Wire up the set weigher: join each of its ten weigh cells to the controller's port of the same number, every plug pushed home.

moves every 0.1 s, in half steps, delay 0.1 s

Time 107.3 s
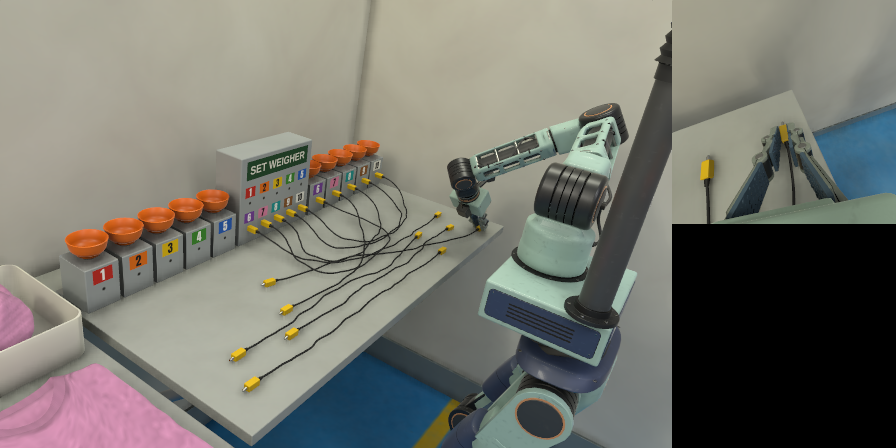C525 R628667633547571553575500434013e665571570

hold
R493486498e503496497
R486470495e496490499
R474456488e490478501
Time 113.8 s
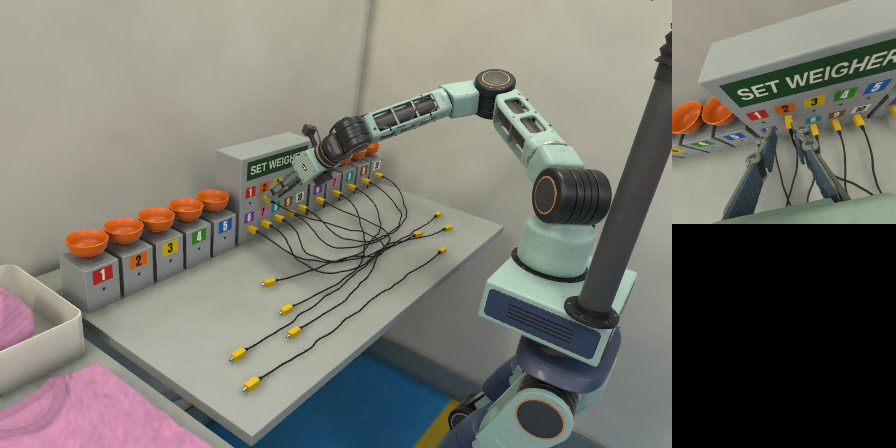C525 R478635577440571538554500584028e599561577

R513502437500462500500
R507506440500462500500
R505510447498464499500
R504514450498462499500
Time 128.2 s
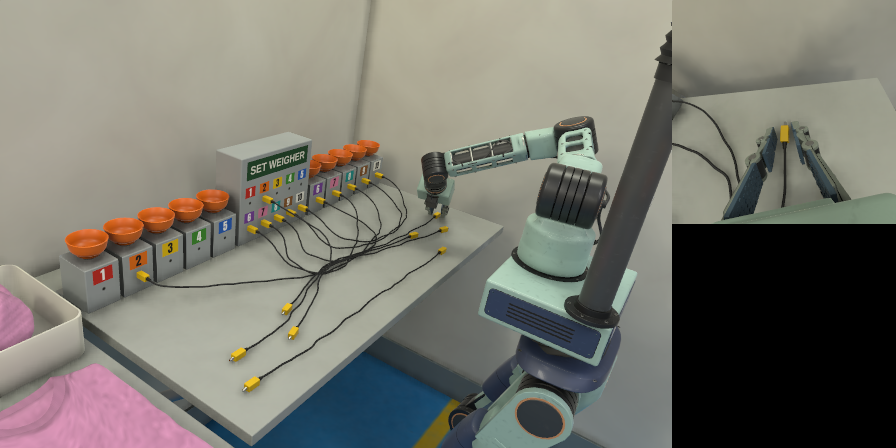C525 R598667649528570565592500461028e654582577

R500500500500500500472
hold
hold
hold
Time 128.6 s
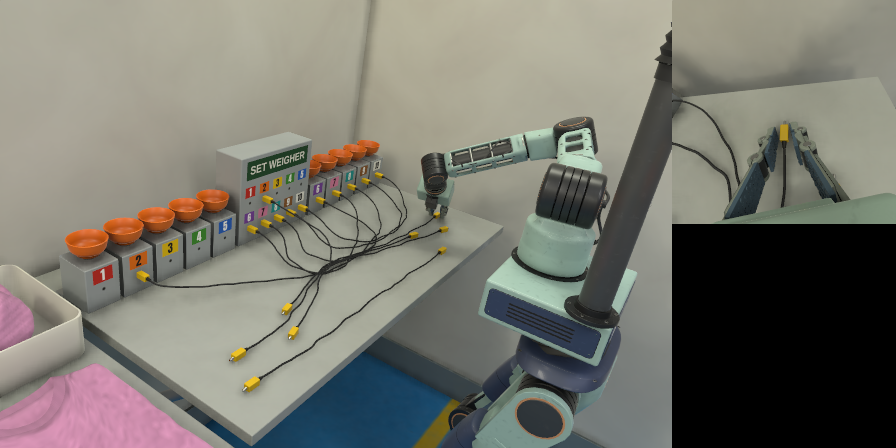C525 R598667649528570565592500461018e654582577

hold
hold
hold
hold
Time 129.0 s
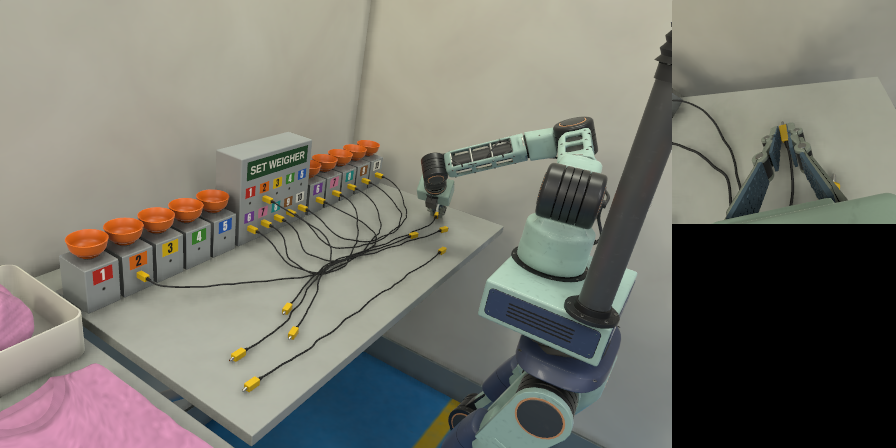C525 R598667649528570565592500461013e654582577

R495486497
R488470493
R478454485e496478499
R463442478500498500500e492474500
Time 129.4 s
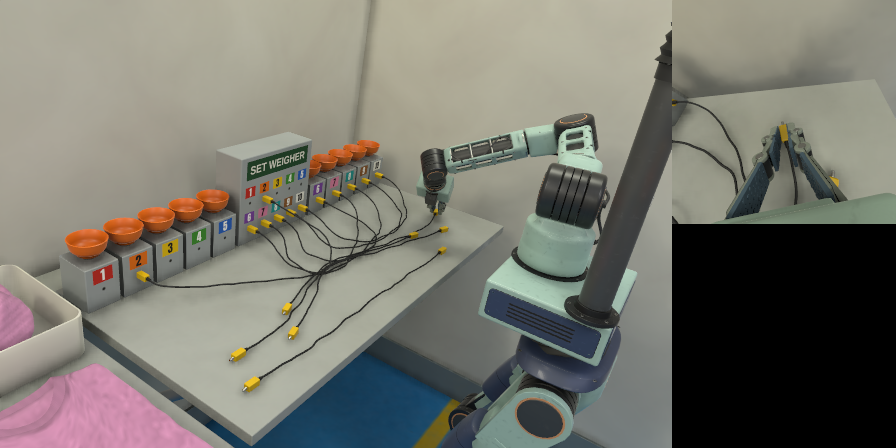C525 R596663648527570566592500461013e654580577

R446436468498488500500e489464499
R431438458500478500500e491462498
R421446448500472500500e489468499
R414458446500468500500
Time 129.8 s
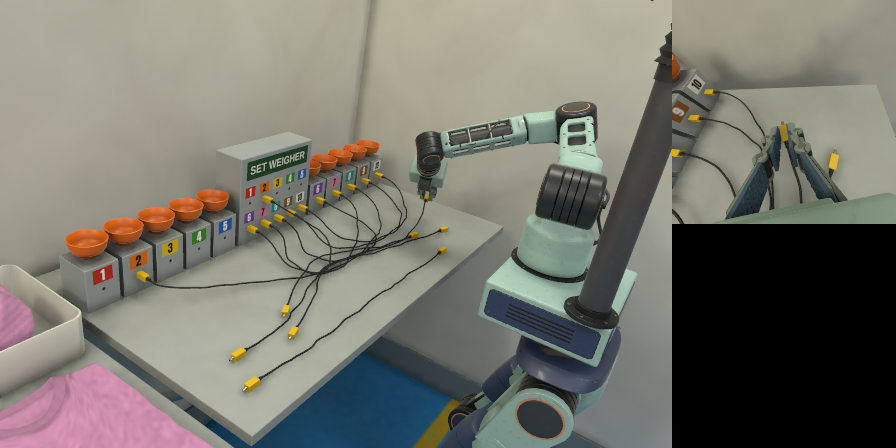C525 R584650640519571568596500472013e652573577

R412470446500464500500
R414478446500462500500e488484501
R416482445500460500500e488490501
R419488449498462500500e484490502
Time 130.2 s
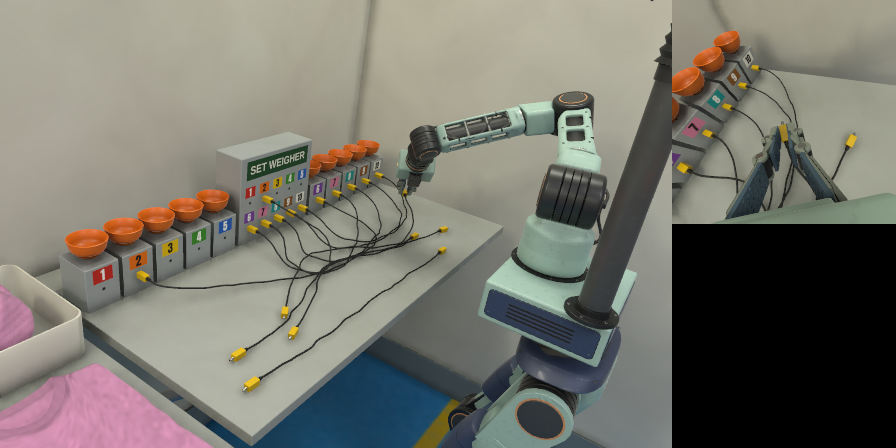C525 R565643628501570571600500499013e648568577

R419490449498462500500e486494503
R419494451500462500500
R422496452500462502500
R419496451500460502500
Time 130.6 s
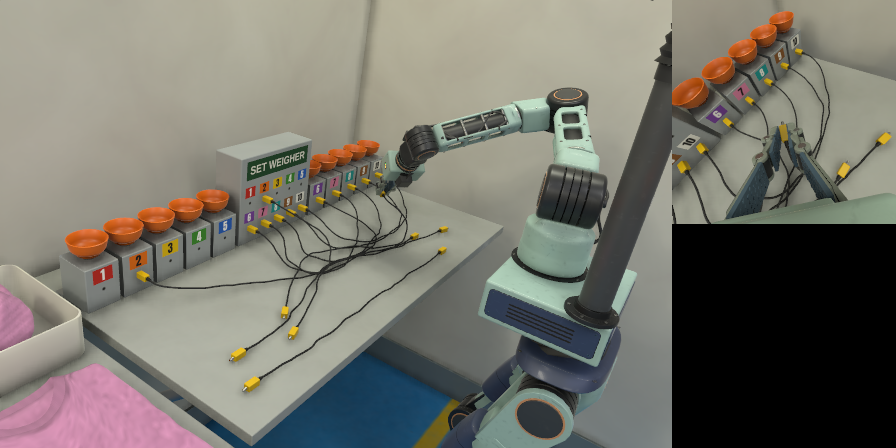C525 R547642617481571568596499527013e644566578

R420496452498460500500e483504504
R420496452498462500500
R413498450500460500500
R408498449500460502500
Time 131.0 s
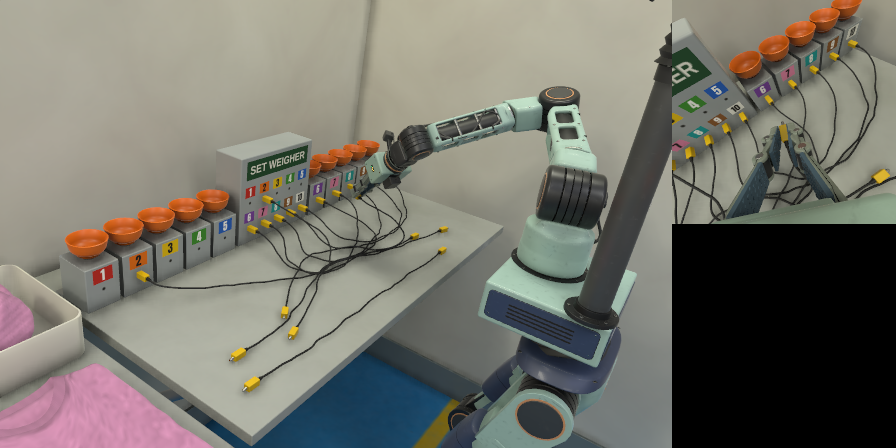C525 R529641606462571559584500554013e639566579

R405498452499464502500
R401498453498464500500e447510510
R400498456500468500500e440512509
R399498462500472502500e436508506
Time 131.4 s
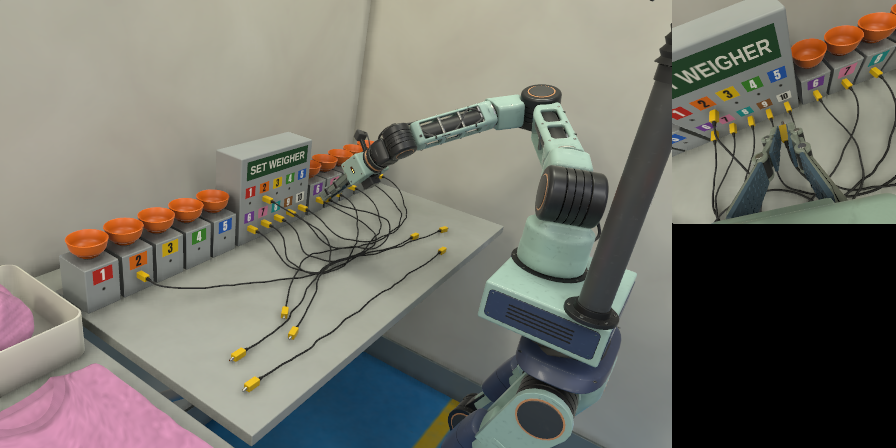C525 R508640596448571547566500575013e629567581

R409498474500482502500e431510503
R422498487e434510500
R444500500e450508498
R463502508e467508498
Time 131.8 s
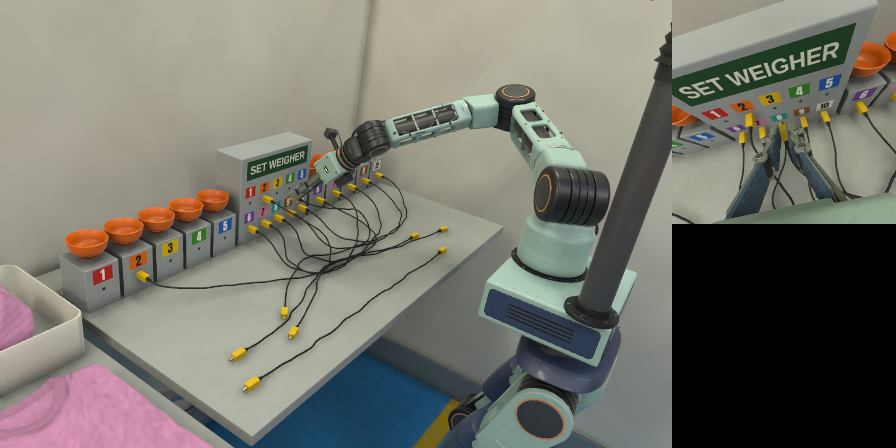C525 R489640591443571541558500582013e614568582

R481500507e485506500
hold
hold
hold
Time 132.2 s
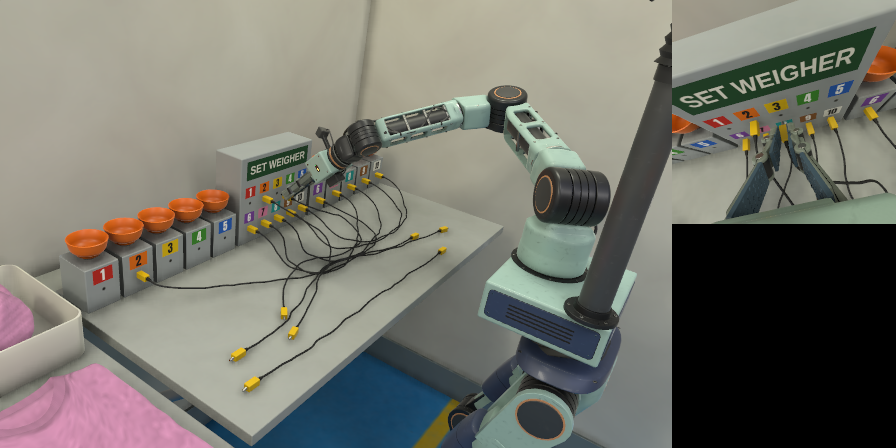C525 R486640592442571541558500581013e609569581

hold
hold
R491500506
R484502510
R478502512500502498500
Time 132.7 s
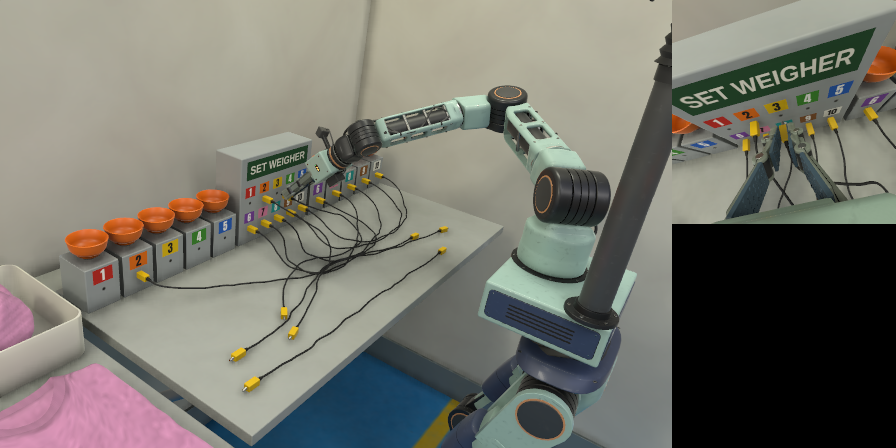C525 R485640592442571541558500581013e609570581

R479500514500502500500
R475500517
R471500522
R472500522503500503500
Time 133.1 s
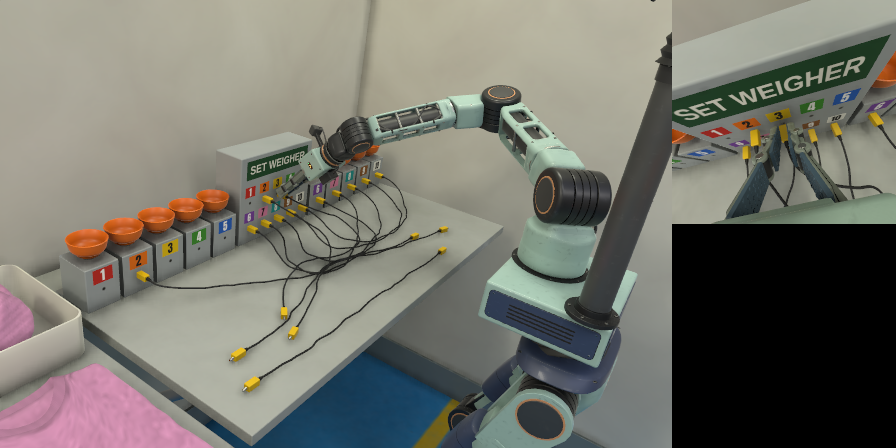C525 R482640595444572541559500581013e604570581

hold
R490500509503500505500
R499500502e509508504
R500500500e509508504
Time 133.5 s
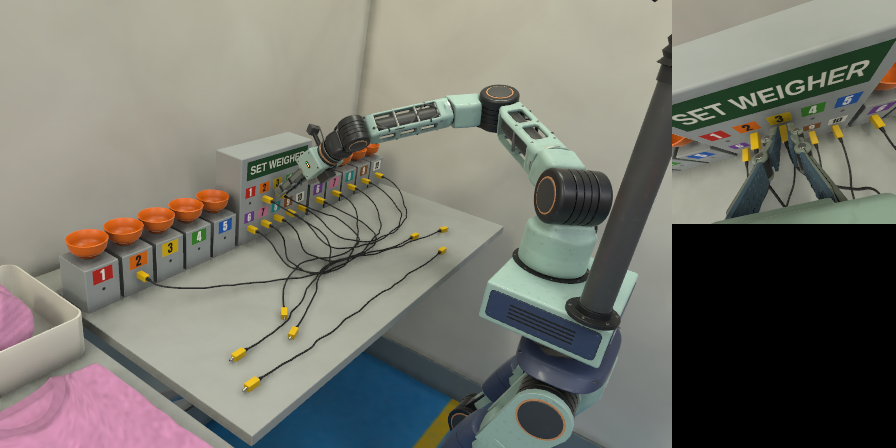C525 R481640595444572541559500581013e603570580

R500498500500500502500e502506501
hold
hold
R498498500500500500515
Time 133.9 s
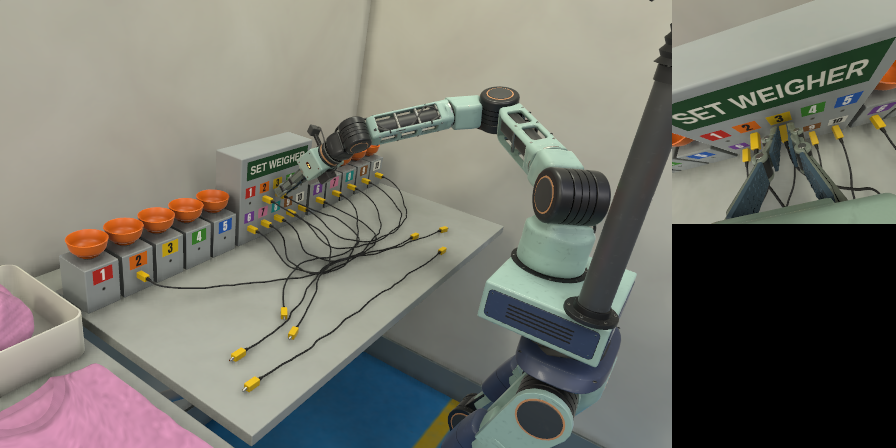C525 R481640595443571541559500581013e604571581

hold
R500500500
hold
hold
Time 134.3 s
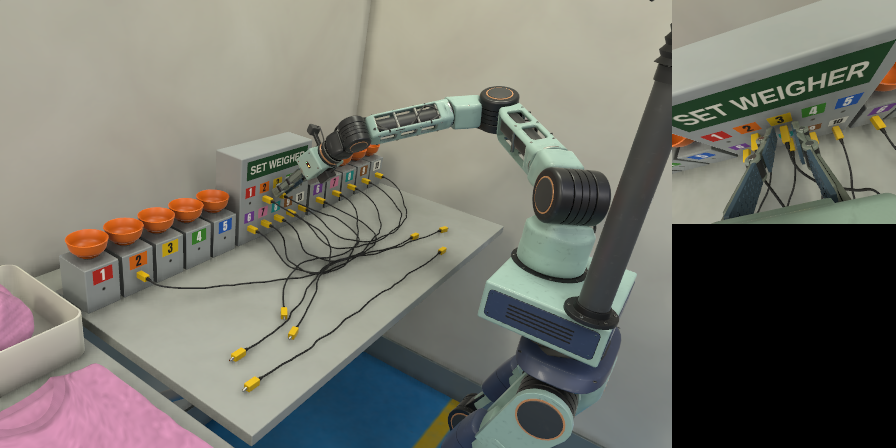C525 R480640595443571541559500581028e604570581

hold
R510490489
R521480476
R529470460500496502500
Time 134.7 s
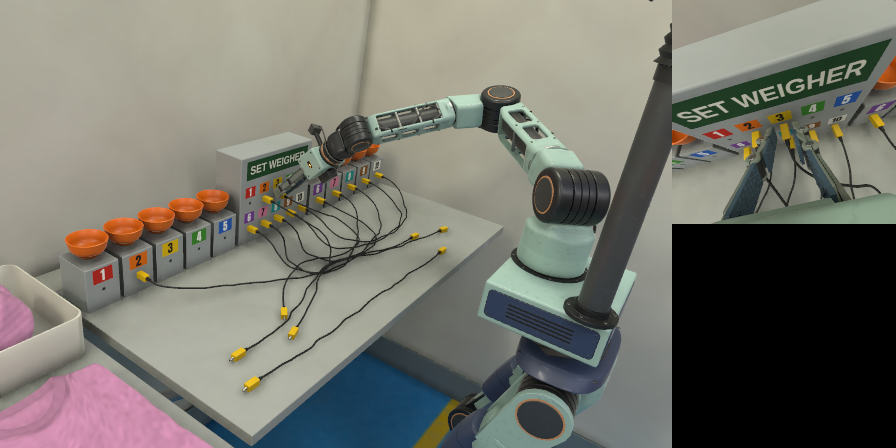C525 R482639594443571541559500581028e605570581

R531470443500492500500
R529474435500480500500e537478499
R522482432500468500500e546486501
R519488437500462500500e548490500
